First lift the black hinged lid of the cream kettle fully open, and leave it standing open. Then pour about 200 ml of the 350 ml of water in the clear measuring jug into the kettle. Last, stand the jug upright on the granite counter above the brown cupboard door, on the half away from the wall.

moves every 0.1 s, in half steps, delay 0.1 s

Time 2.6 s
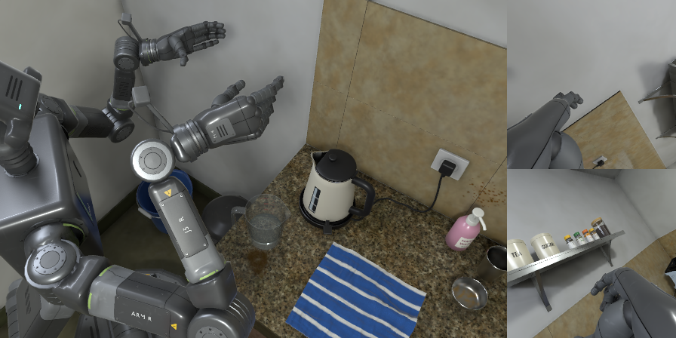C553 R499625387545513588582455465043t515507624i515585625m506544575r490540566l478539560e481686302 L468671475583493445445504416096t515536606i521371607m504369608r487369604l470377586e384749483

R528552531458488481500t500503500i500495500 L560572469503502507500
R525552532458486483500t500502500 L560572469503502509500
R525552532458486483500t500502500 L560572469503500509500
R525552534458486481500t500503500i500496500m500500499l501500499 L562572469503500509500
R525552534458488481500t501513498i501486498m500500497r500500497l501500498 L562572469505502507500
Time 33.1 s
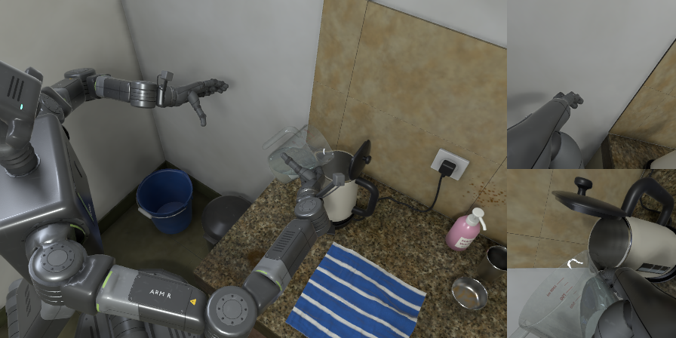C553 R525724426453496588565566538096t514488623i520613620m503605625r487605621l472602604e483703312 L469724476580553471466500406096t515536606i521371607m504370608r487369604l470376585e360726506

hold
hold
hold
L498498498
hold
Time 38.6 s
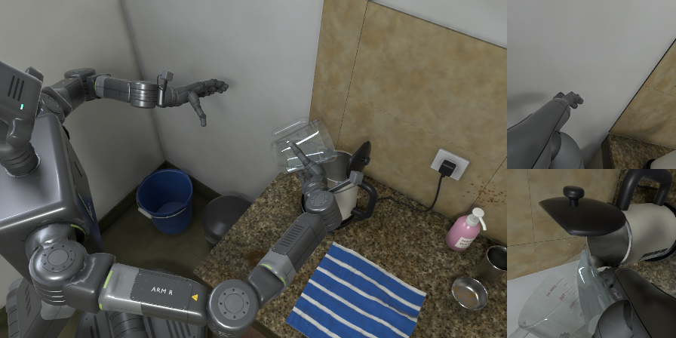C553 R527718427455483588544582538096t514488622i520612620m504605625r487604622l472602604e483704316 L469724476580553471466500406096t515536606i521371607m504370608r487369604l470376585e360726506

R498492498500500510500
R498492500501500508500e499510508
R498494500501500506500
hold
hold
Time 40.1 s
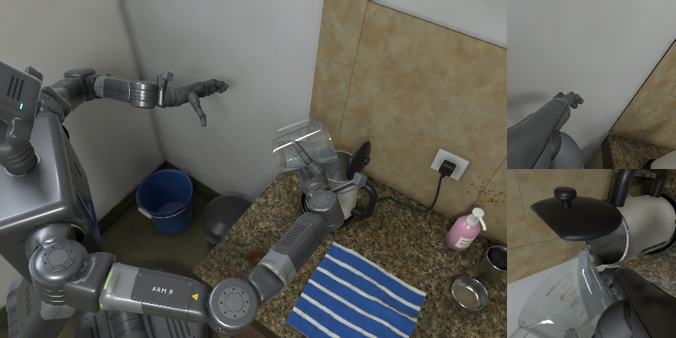C553 R528717427457480588537585538096t514488623i520612620m504605625r488604622l472602604e483705318 L469724476580553471466500406096t515536606i521371607m504370608r487369604l470376585e360726506

R496498497500500490500
R494500499501500482500
R492504499500500476500
R490506498501500470500
R490506498501500468500
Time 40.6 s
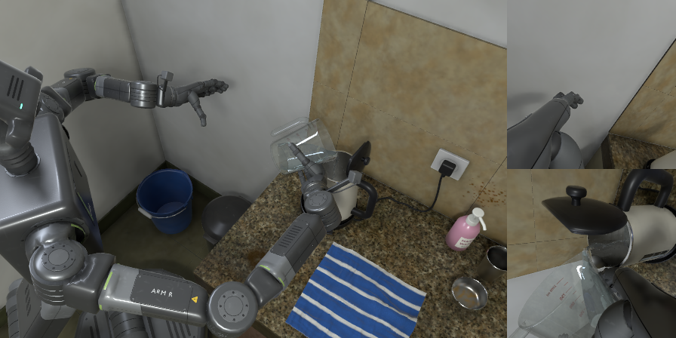C553 R527718427454486588549579538096t514488623i520612620m504605625r488604622l472602604e483706316 L469724476580553471466500406096t515536606i521371607m504370608r487369604l470376585e360726506

R490504496501500470500
R492502497499500478500
R494500499500500488500
R496498499501500494500
hold
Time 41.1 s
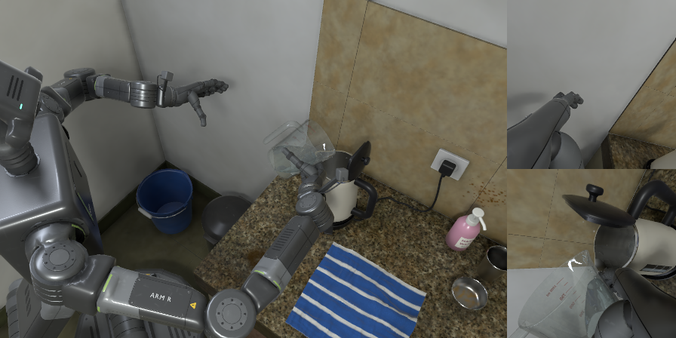C553 R525720427452496588564567538096t514488623i521612620m504605625r488604622l472602604e482707313 L469724476580553471466500406096t515536606i521371607m504370608r487369604l470376585e360726506

hold
hold
hold
hold
R497496495
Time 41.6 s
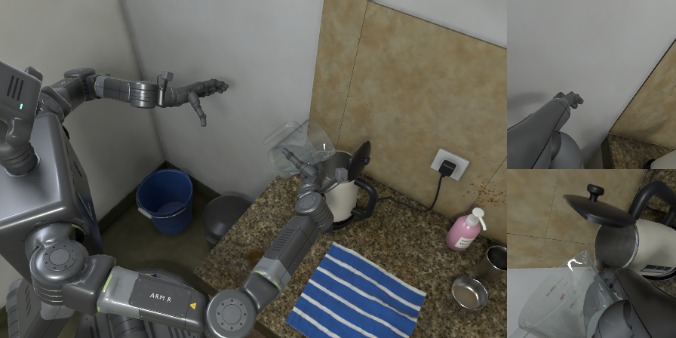C553 R525720427452496588564567538096t514488623i521612620m504605625r488604622l472602604e482707313 L469724476580553471466500406096t515536606i521371607m504370608r487369604l470376585e360726506

hold
hold
hold
hold
hold
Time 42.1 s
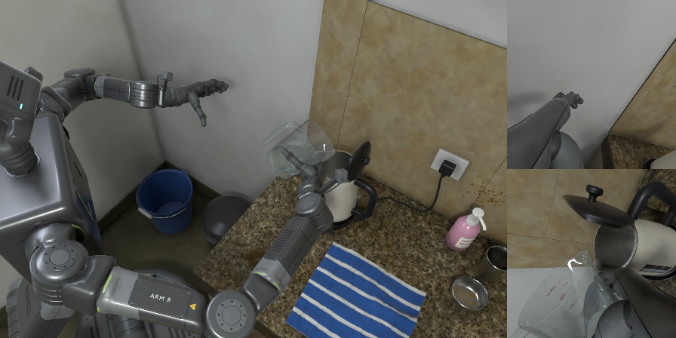C553 R525720426452496588564567538096t514488623i521612620m504605625r488604622l472602604e482707313 L469724476580553471466500406096t515536606i521371607m504370608r487369604l470376585e360726506

hold
hold
hold
hold
R498496500499500504500
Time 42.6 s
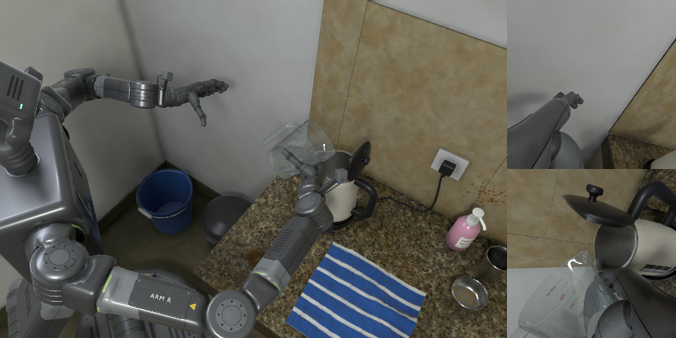C553 R525720426452496588564567538096t514488623i521612620m504605625r488604622l472602604e482707313 L469724476580553471466500406096t515536606i521371607m504370608r487369604l470376585e360726506

R500494500501500508500
R502490500500500514500
R502490500499500518500
R502488500501500522500
R502488500501500522500
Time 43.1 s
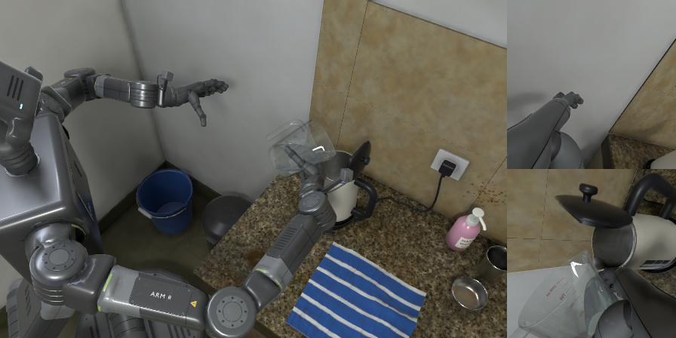C553 R526719427453491588556574538096t514488623i521612620m504605625r488604622l472602604e482706314 L469724476580553471466500406096t515536606i521371607m504370608r487369604l470376585e360726506

R502488500501500518500
R502488498499500516500
R502488498499500516500
R502488498499500516500
R500490498500500514500
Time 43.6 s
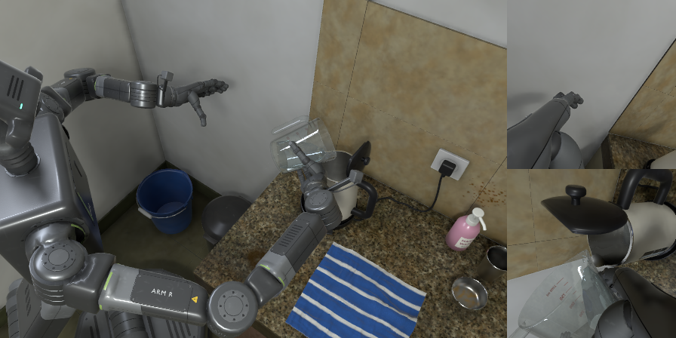C553 R527717427455483588543582538096t514488623i521612620m504605625r488604622l472602604e483706317 L469724476580553471466500406096t515536606i521371607m504370608r487369604l470376585e360726506

R500490498500500514500
R502488498502500514500
R502488500502500514500
R500490498500500512500
R500492498500500510500
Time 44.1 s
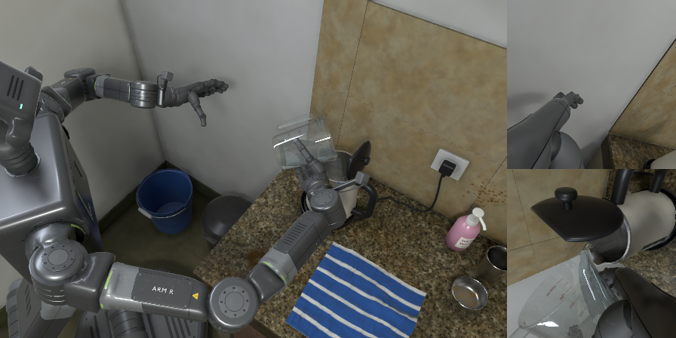C553 R528715427458477588532587538096t514488623i520612620m504605625r488604622l472602604e483705319 L469724476580553471466500406096t515536606i521371607m504370608r487369604l470376585e360726506

R498494498499500506500
hold
R498494498500500500500
hold
R498496500
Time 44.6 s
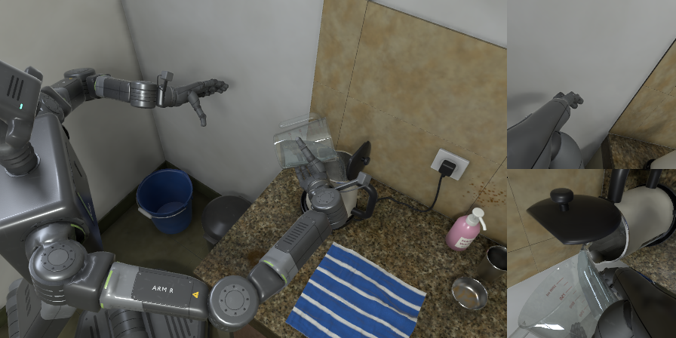C553 R528714427459476588528588537096t514488623i520612620m504605625r488604622l472602604e483705319 L469724476580553471466500406096t515536606i521371607m504370608r487369604l470376585e360726506

hold
hold
hold
hold
hold
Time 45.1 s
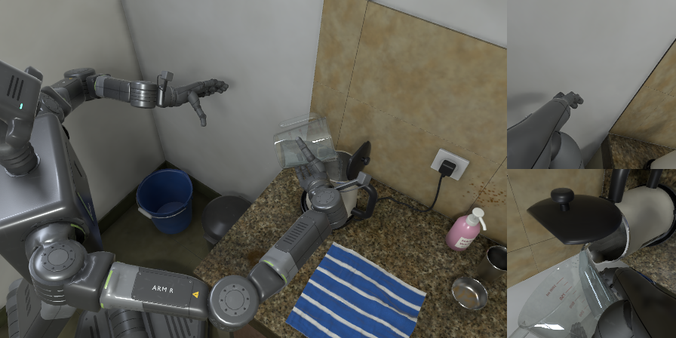C553 R528714427459476588528588538096t514488623i521612620m504605625r488604622l472602604e483705319 L469724476580553471466500406096t515536606i521371607m504370608r487369604l470376585e360726506

hold
hold
hold
hold
hold
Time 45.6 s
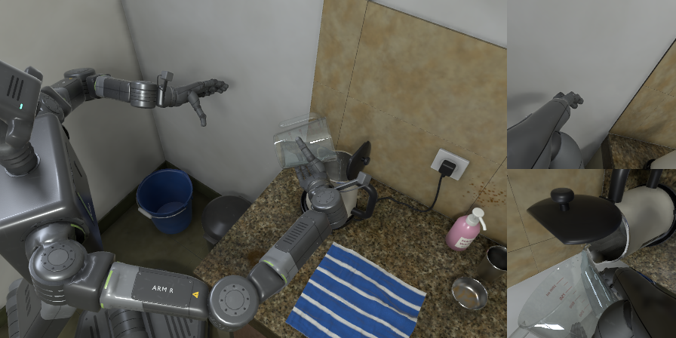C553 R528714427459476588528588538096t514488623i521612620m504605625r488604622l472602604e483705319 L469724476580553471466500406096t515536606i521371607m504370608r487369604l470376585e360726506

hold
hold
hold
hold
hold
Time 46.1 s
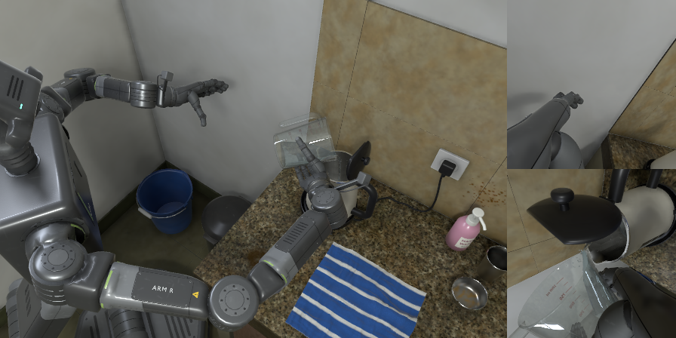C553 R528714427459476588528588538096t514488623i521612620m504605625r488604622l472602604e483705319 L469724476580553471466500406096t515536606i521371607m504370608r487369604l470376585e360726506

hold
hold
R496498497501500494500
R494502497500500488500e501496494
R492506497501500480500
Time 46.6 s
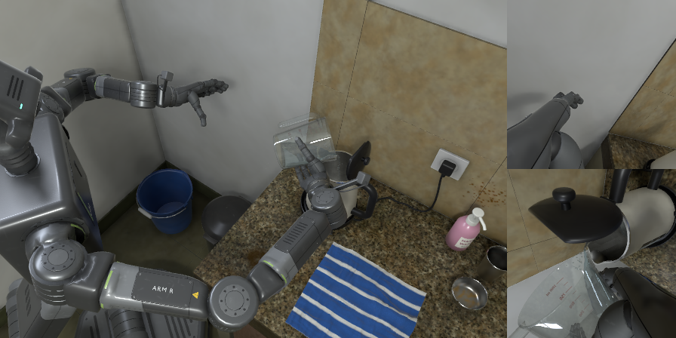C553 R528715427458477588531587538096t514488623i521612620m504605625r488604622l472602604e483705319 L469724476580553471466500406096t515536606i521371607m504370608r487369604l470376585e360726506

R490506498500500472500t499523503i500479506r500492502
R490510498501500466500
R490510498501500466500
R490510496501500468500
R490506496501500470500
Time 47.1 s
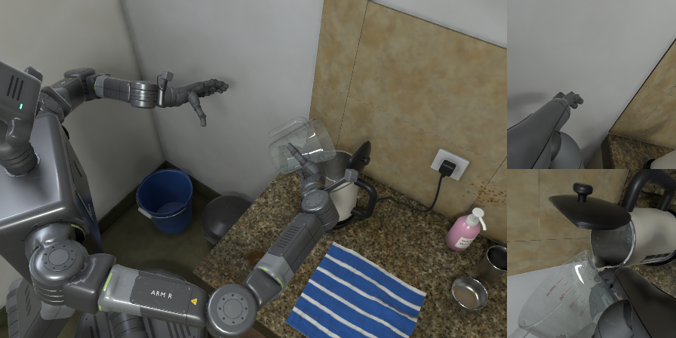C553 R526718427453488588553576538096t514488623i521612620m504605625r487604622l472602604e483706316 L469724476580553471466500406096t515536606i521371607m504370608r487369604l470376585e360726506

R492506499499500478500
R494502499500500486500
hold
R498498498500500498500
hold
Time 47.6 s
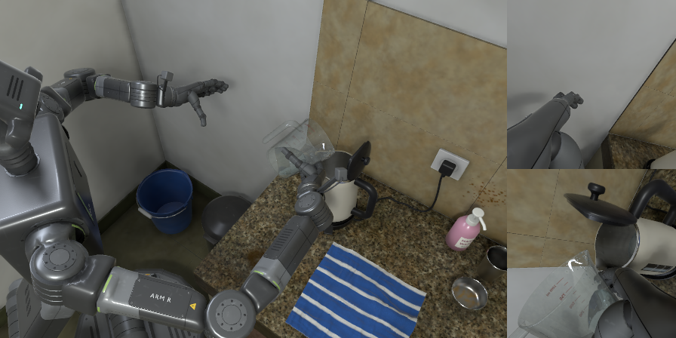C553 R525720427452496588564567538096t514488623i521612620m504605625r487604622l472602604e482707313 L469724476580553471466500406096t515536606i521371607m504370608r487369604l470376585e360726506

hold
hold
hold
hold
R498494500499500504500
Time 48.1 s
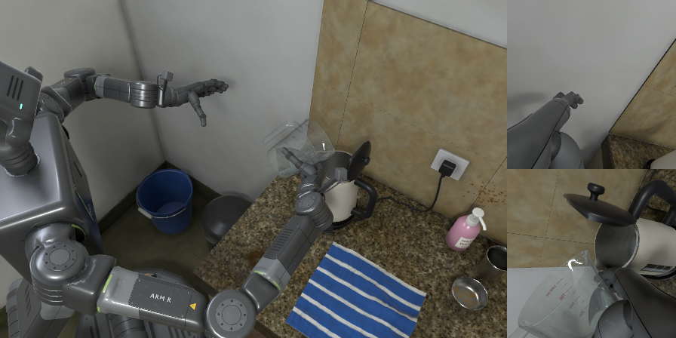C553 R525720427452496588564567538096t514488623i521612620m504605625r487604622l472602604e482707313 L469724476580553471466500406096t515536606i521371607m504370608r487369604l470376585e360726506

R500494498501500508500
R502492498499500516500e505490507
R504490499501500522500e504490511
R506486499500500526500
R506486499500500524500
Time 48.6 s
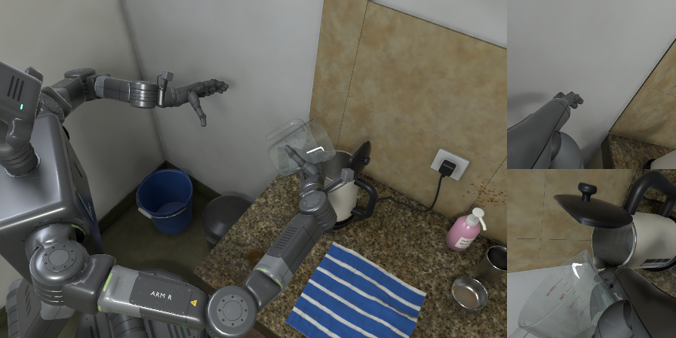C553 R526719427453489588555575538096t514488623i521612620m504605625r487604622l472602604e483706314 L469724476580553471466500406096t515536606i521371607m504370608r487369604l470376585e360726506

R504488499501500522500
R502486498501500522500
R502486498499500522500
R502486498499500520500
R502486498501500520500
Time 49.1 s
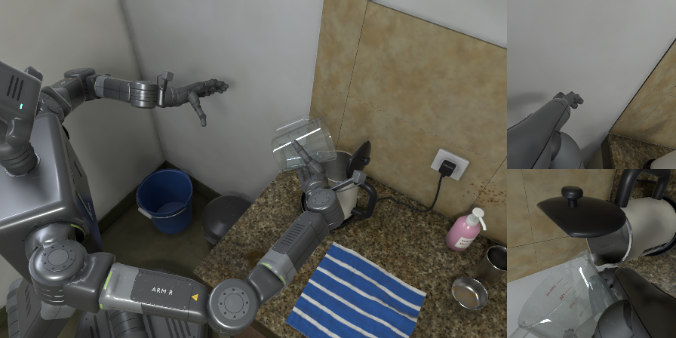C553 R528716427456481588538585538096t514488623i521612620m504605625r487604622l472602604e483705318 L469724476580553471466500406096t515536606i521371607m504370608r487369604l470376585e360726506

R502486498501500520500
R502488498499500518500
R502490498500500512500
Rm500484502r502492502
R498496500500500498500e498510502
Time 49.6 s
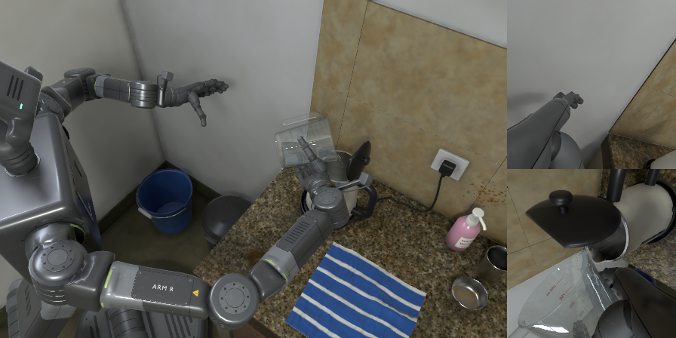C553 R529713427460474588525589538096t515488623i521612620m504605625r487604622l472602604e484704320 L469724476580553471466500406096t515536606i521371607m504370608r487369604l470376585e360726506

R494502499500500488500
R492506499501500478500
R490508496500500472500
R490510496501500470500
R490510496501500468500
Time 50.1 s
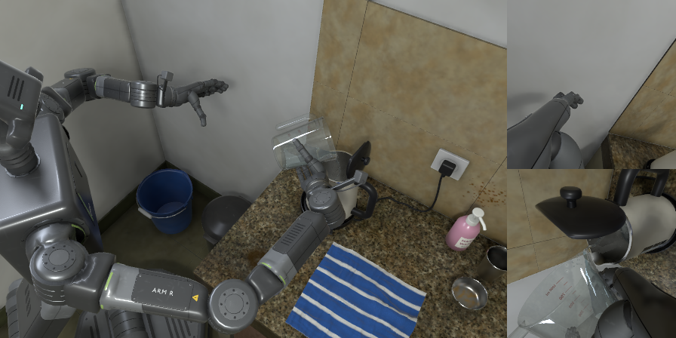C553 R527716427456481588539584538096t515488623i521612620m504605626r488604622l472602604e483706318 L469724476580553471466500406096t515536606i521371607m504370608r487369604l470376585e360726506

R490510498501500466500
R490510498501500468500
R490510498501500470500
R492506497499500478500
R494502499500500486500
